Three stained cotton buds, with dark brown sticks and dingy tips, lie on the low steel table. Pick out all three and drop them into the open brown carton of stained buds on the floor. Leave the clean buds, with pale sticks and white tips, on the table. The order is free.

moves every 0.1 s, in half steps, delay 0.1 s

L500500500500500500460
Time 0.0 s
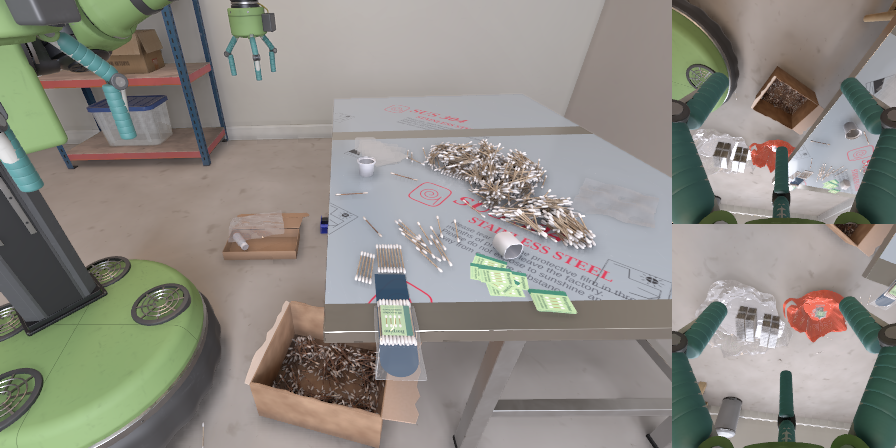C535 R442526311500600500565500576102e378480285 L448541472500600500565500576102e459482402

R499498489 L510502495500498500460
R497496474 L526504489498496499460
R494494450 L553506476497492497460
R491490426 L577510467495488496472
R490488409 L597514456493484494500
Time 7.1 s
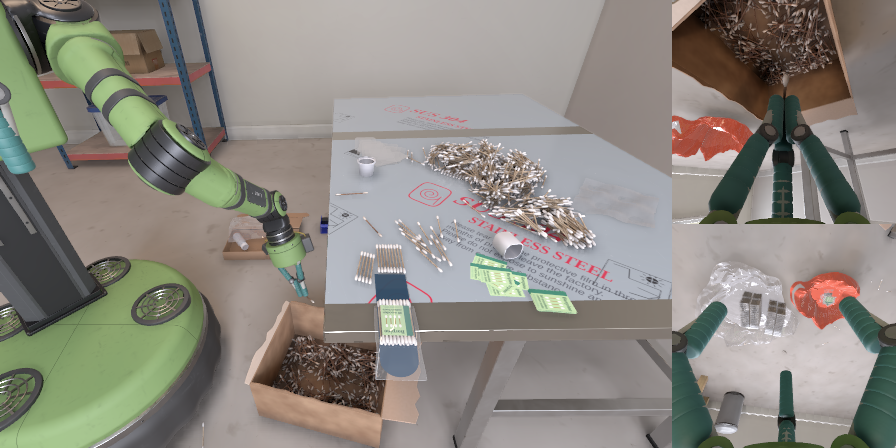C535 R439522285500600500565500576102e371481275 L475653392527594477530514594003e438548361

L514614469506502495500e460578549
L512610466506504495500e461576559
L507592469
L504568474
L505536485501502498500
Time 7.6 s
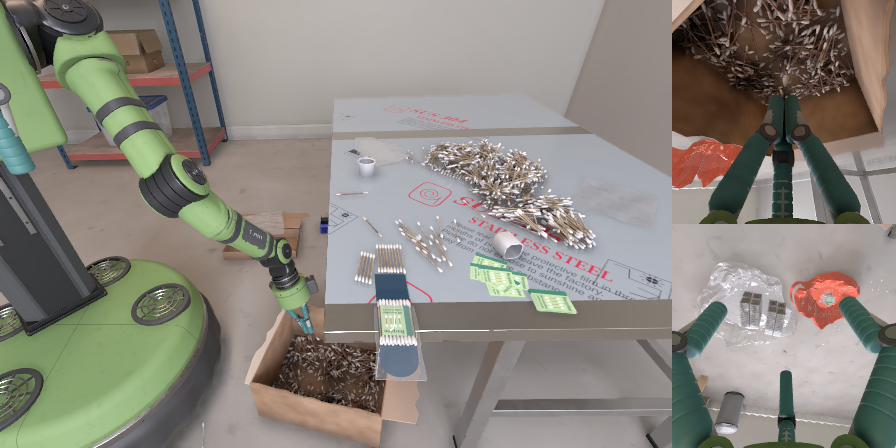C535 R439522285500600500565500576102e371481275 L477679385529594480532510594003e429566373

hold
L502502499
hold
hold
L501500498500500500524
hold
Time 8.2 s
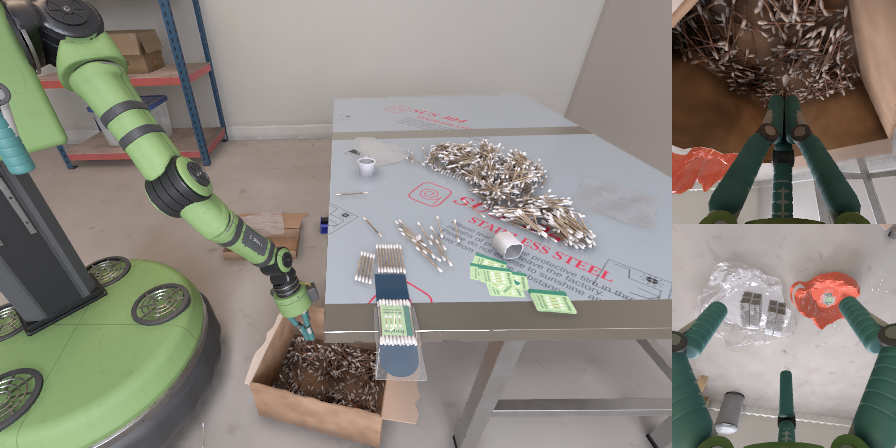C535 R439522285500600500565500576102e371481275 L478682384530593480533510594003e429569378

hold
L500500500
hold
hold
L500494500
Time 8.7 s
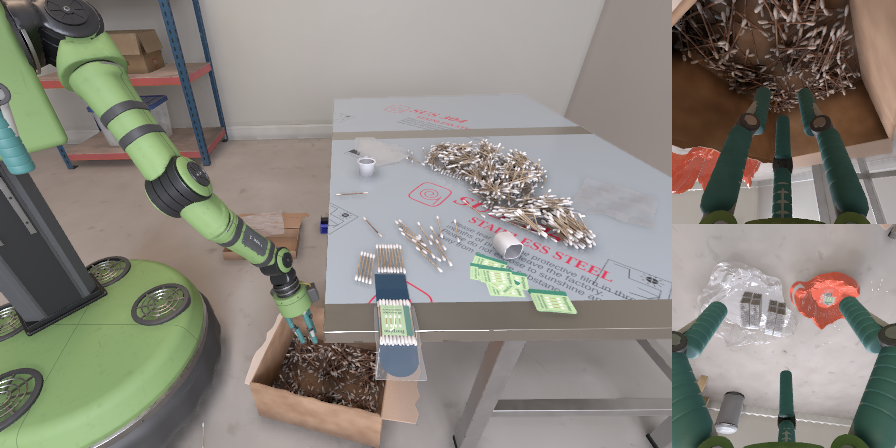C535 R439522285500600500565500576102e371481275 L478682383530593480533510594030e429569378

L496478501501498502500
L491454502501496504500
L482424503502494507500
L478398504502492509500
L478380504503490511500
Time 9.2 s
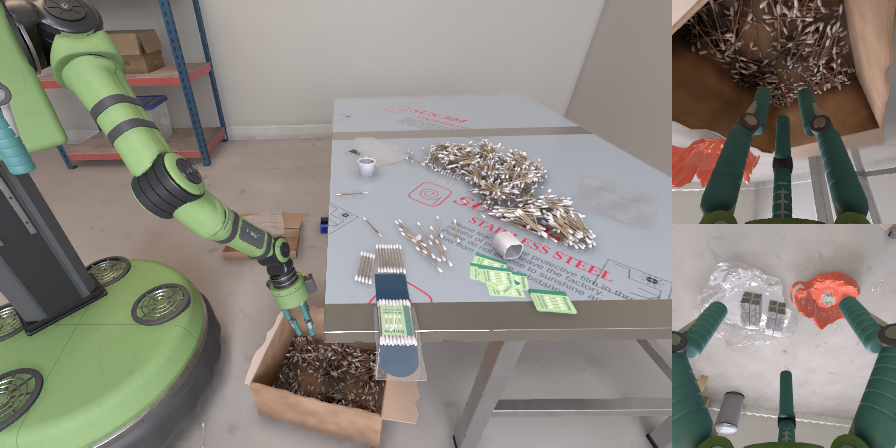C535 R439522285500600500565500576102e371481275 L476674384528594481531510595030e429563369

L479372506503488511500
L481372509503488511500
L483372509503488511500
L488370513502488513500
L493370515502488513500
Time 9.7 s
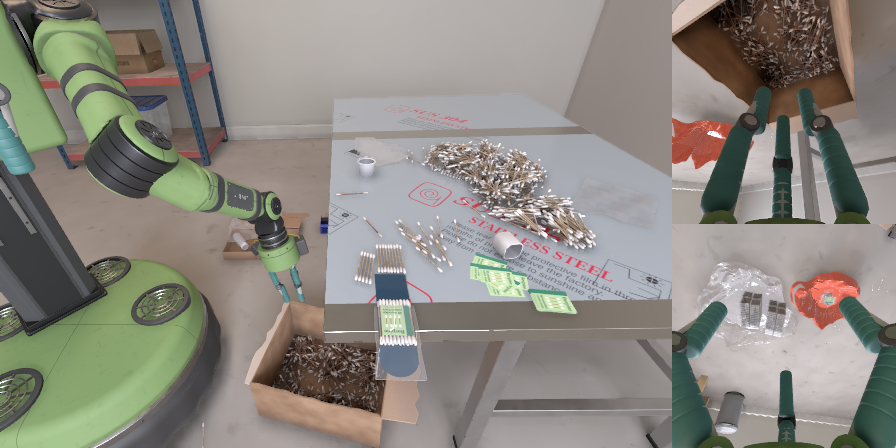C535 R439522285500600500565500576102e371481275 L471643386521597486521510597030e431543351

L499370518505488512500
L505372518505488512500
L512372522505488512500
L521372527503488511500
L530376532503488511500
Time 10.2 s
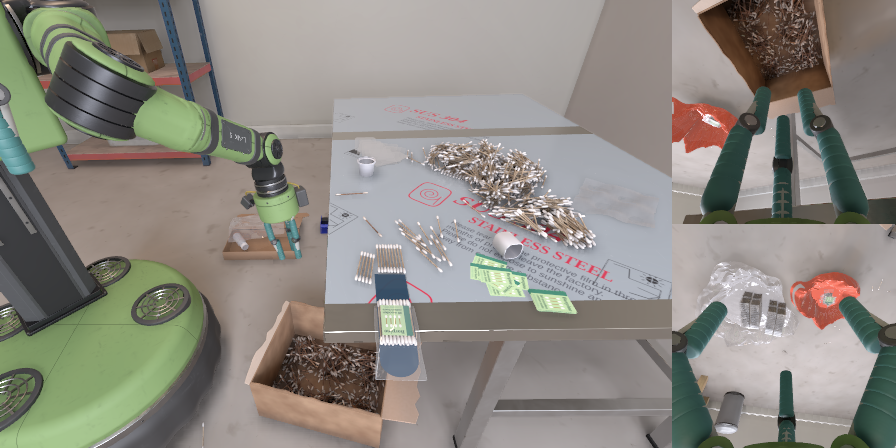C535 R439522285500600500565500576102e371481275 L472613390514599491511508599030e434520345

L541382537505488512500
L554390541505488512500
L569402548505488510500
L587420551505488510500
L597442554505488510500
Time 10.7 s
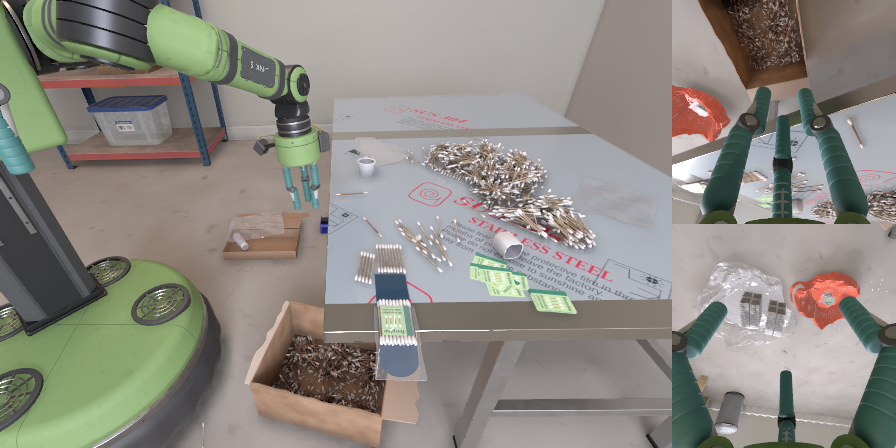C535 R439522285500600500565500576102e371481275 L484587399507600495500505600030e440503349

L605470554506488508500
L598496550506490508500
L576516538505492506500
L549522523503494503500
L524516509
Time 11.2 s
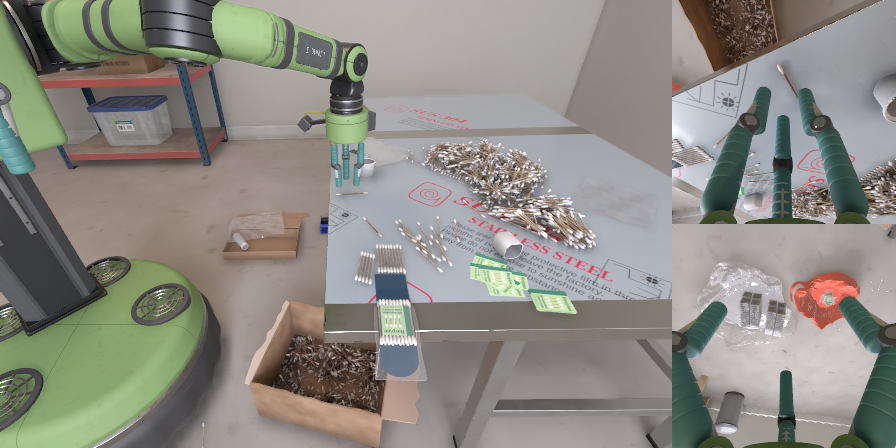C535 R439522285500600500565500576102e371481275 L505583410500600499492501600030e453505365

hold
hold
L500502500
hold
L500506500
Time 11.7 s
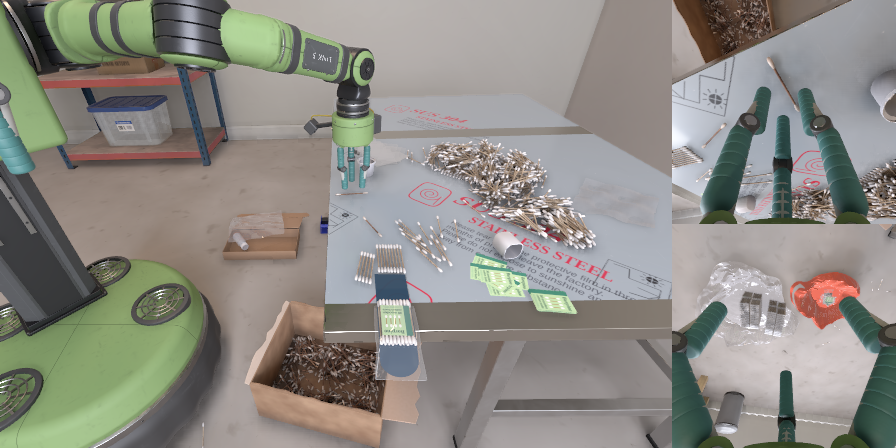C535 R439522285500600500565500576102e371481275 L507584411500600500491500600030e455507368

L498518499
L498530499
L498532499
L500526500
L500518500
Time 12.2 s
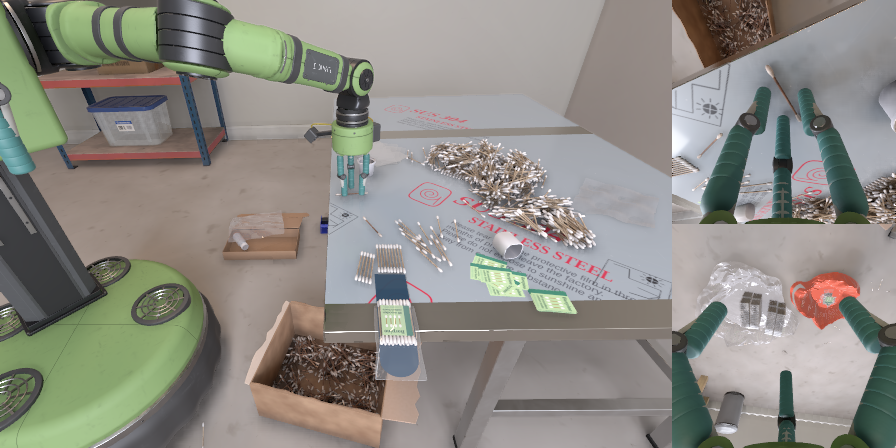C535 R439522285500600500565500576102e371481275 L507589411500600500491500600030e455510368

L500512500
hold
hold
L500506500500500500490
L500506500500500500490
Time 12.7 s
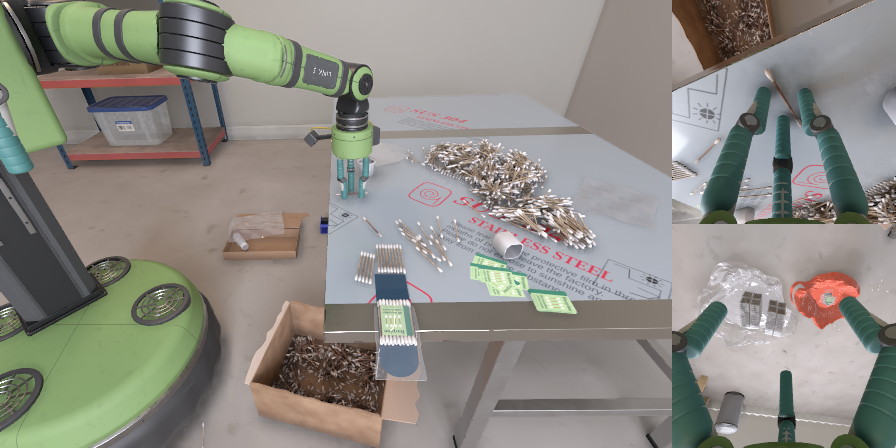C535 R438522285500600500565500576102e371481275 L507591411500600500491500600030e455511368

L501506498500500500473
hold
hold
hold
hold
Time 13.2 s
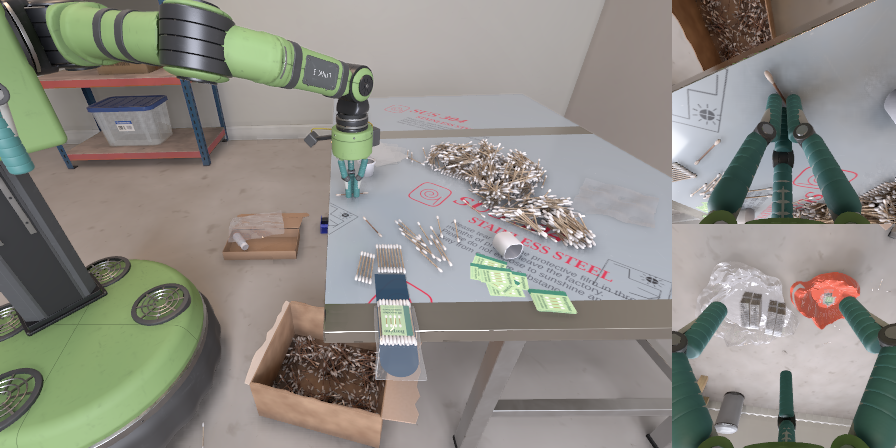C535 R439522285500600500565500576102e371481275 L506591410500600500491500600006e455511368

hold
L492488498499500498500
L478474496499502496500
L452458488500502494500
L423456477500504492500
L401470468499504489500
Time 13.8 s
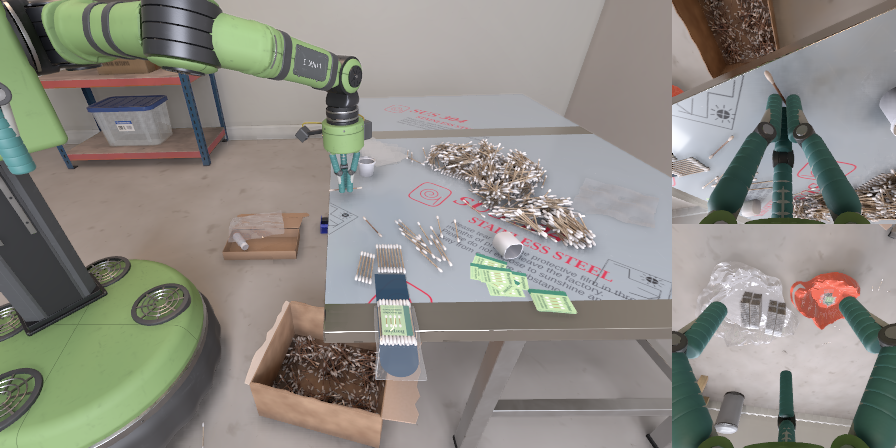C535 R439522285500600500565500576102e371481275 L501586409504600500492501600006e453508364

L392494463499504489500
L394528462498504491500
L403556460500504492500
L422582462498504493500e460536461
L439598465498504493500e469552470
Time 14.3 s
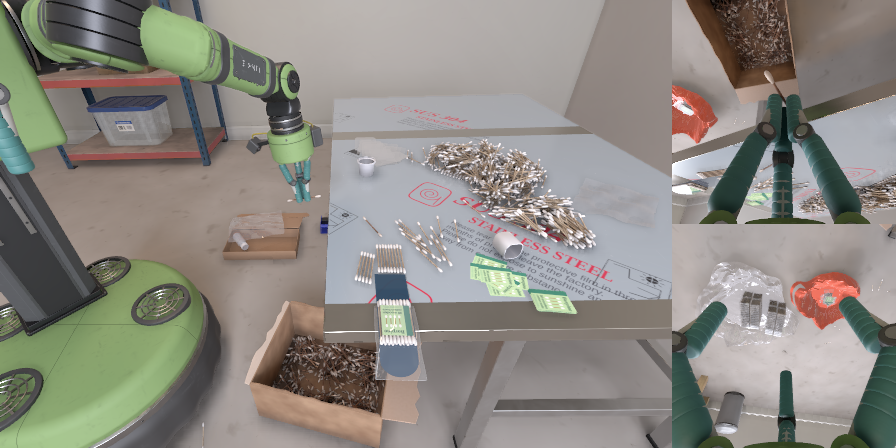C535 R439522285500600500565500576102e371481275 L478590401512599499495502600006e439503348

L459610469498504493500
L473616473500504494500
L486620477498504493500
L494622479498504493500
L502622480498504493500
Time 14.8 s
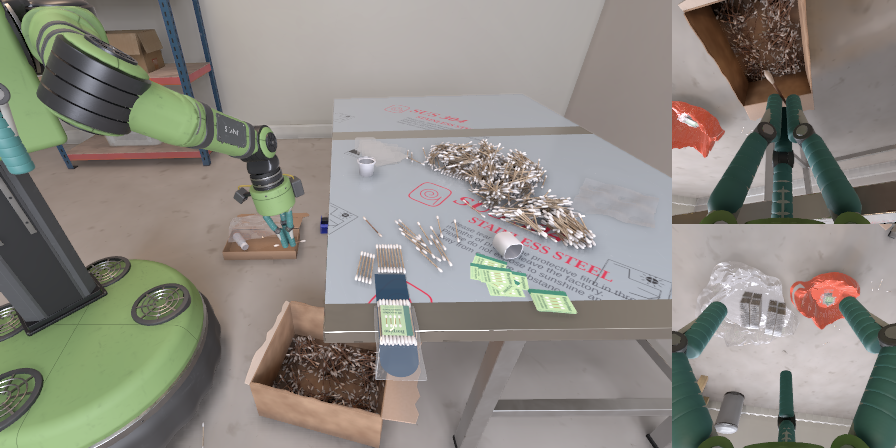C535 R439522285500600500565500576102e371481275 L470616394517598497499503600006e433519344

L506622481498504493500
L512620483498504493500
L513620483498504493500
L517620484498504493500
L517620484500504494500
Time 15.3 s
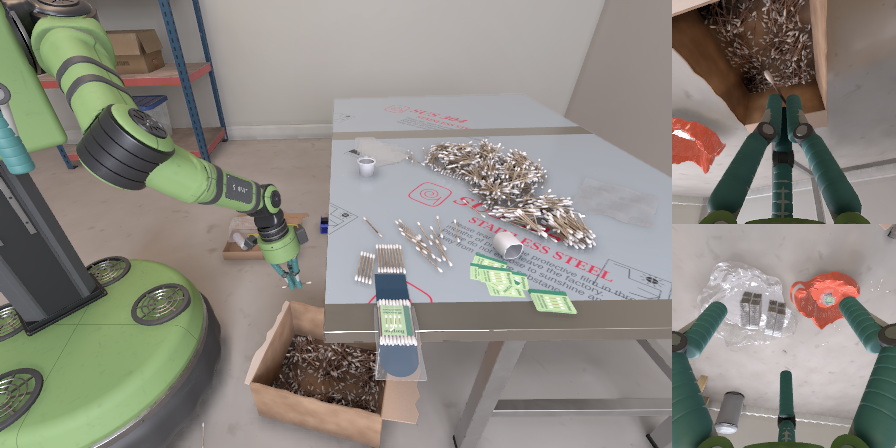C535 R439522285500600500565500576102e371481275 L472644390522597495502505600006e432539349

L515622484500504494500
L514620481498504493500
L513616483498502491500e475588568
L511608484498502491500e474584574
L508586486500504494500e477570570
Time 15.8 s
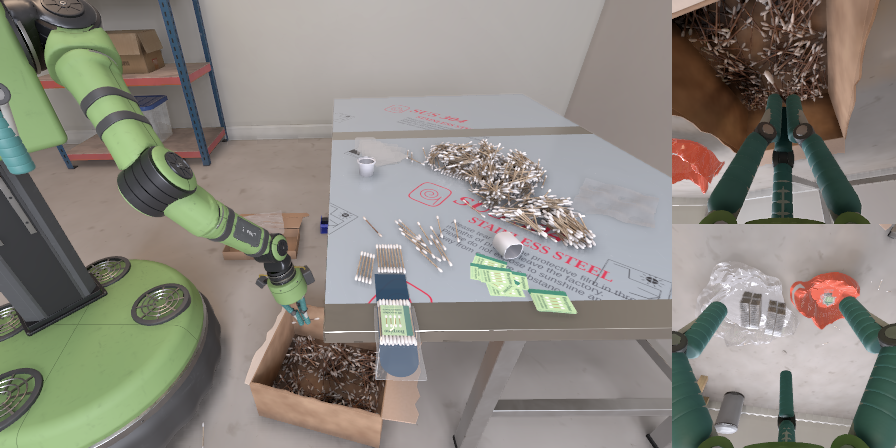C535 R439522285500600500565500576102e371481275 L475670386526596493505506600006e429558362

L509562490e485550562
L508532494e490528539
hold
hold
hold
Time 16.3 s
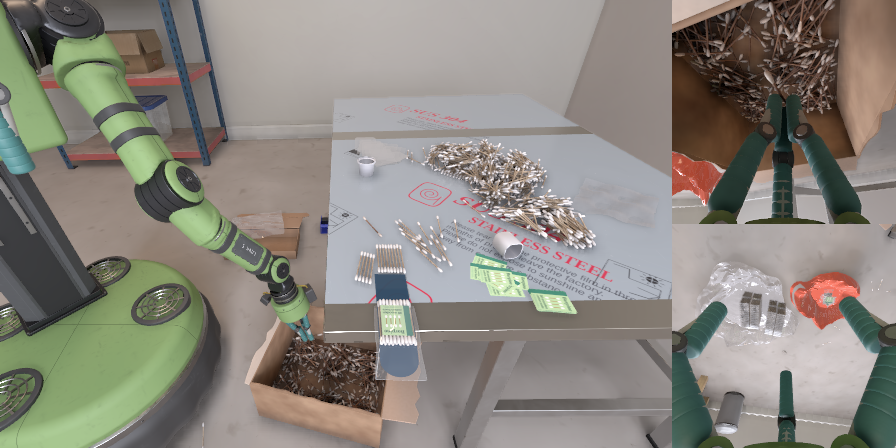C535 R439522285500600500565500576102e371481275 L476683384528596493507506600006e426569374

hold
L500500500500500500524
hold
hold
hold
L498492501
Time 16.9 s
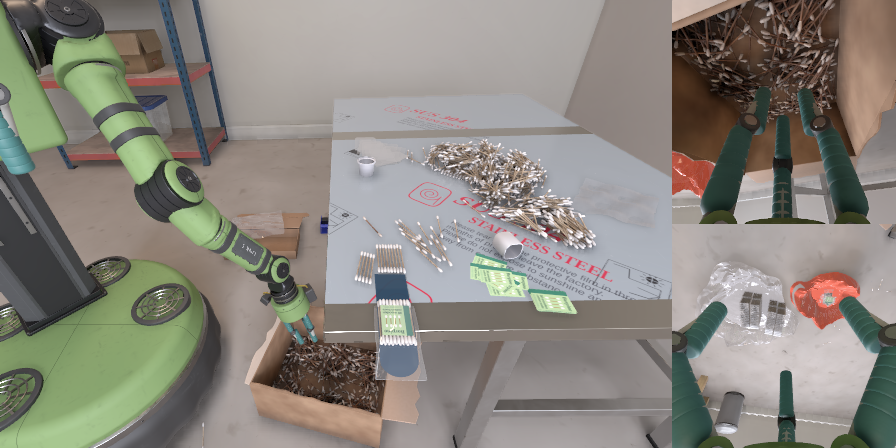C535 R439522285500600500565500576102e371481275 L476683384528596493507506600030e426569374

L495474503498500501500
L492446506497502503500
L488416511494502505500
L486394512494502507500
L485380514493502508500
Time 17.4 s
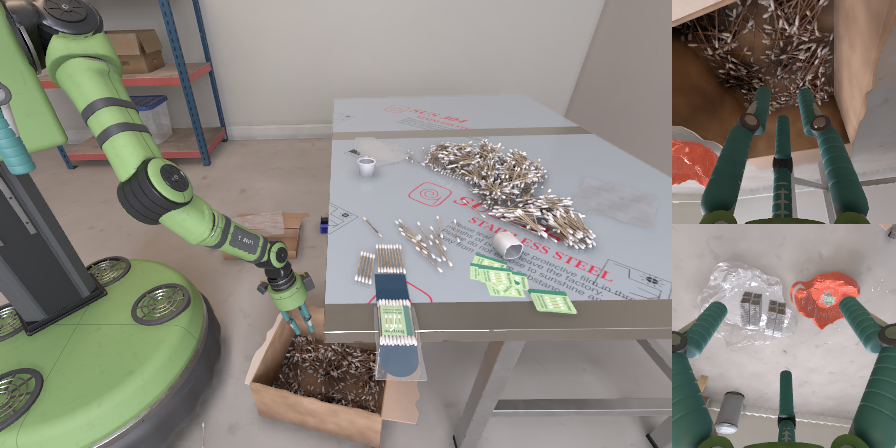C535 R439522285500600500565500576102e371481275 L474672386526596490507508599030e425564366

L488376513493502508500
L487374515495502509500
L488374513495502509500
L488374513495502509500
L492374512495502509500
